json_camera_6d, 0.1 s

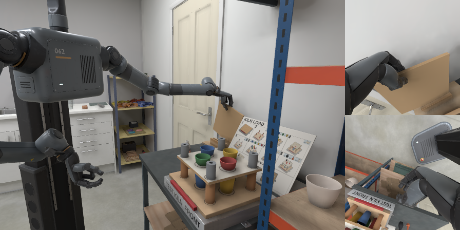R -278 235 751, 98 19 10, -21 96 18, 18, tips 17 31 122, 25 65 124, 6 66 124, -13 40 66. L 364 -47 1303, 26 92 30, -88 35 -33, 5, tips 17 -36 123, 24 -57 124, 6 -57 124, -13 -40 58. Base. Camera 498, 0 -98 -21
{"right": {"position": [-0.278, 0.235, 0.751], "rotation": [0.059, 0.192, -0.980, -0.207, 0.962, 0.176], "gripper": 0.018, "thumb": [0.017, 0.031, 0.122], "index": [0.025, 0.065, 0.124], "middle": [0.006, 0.066, 0.124], "ring": [-0.013, 0.040, 0.066]}, "left": {"position": [0.364, -0.047, 1.303], "rotation": [0.409, 0.183, -0.894, -0.876, 0.354, -0.328], "gripper": 0.005, "thumb": [0.017, -0.036, 0.123], "index": [0.024, -0.057, 0.124], "middle": [0.006, -0.057, 0.124], "ring": [-0.013, -0.040, 0.058]}, "base": [0.000, 0.000, 0.000]}

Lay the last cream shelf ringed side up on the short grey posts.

{"right": {"position": [-0.280, 0.235, 0.750], "rotation": [0.059, 0.193, -0.980, -0.205, 0.963, 0.177], "gripper": 0.026, "thumb": [0.017, 0.025, 0.124], "index": [0.025, 0.068, 0.125], "middle": [0.006, 0.068, 0.124], "ring": [-0.013, 0.040, 0.066]}, "left": {"position": [0.363, -0.080, 1.294], "rotation": [0.409, 0.182, -0.894, -0.874, 0.358, -0.327], "gripper": 0.000, "thumb": [0.022, -0.067, 0.108], "index": [0.023, -0.042, 0.118], "middle": [0.006, -0.042, 0.116], "ring": [-0.013, -0.041, 0.057]}, "base": [0.000, 0.000, 0.000]}
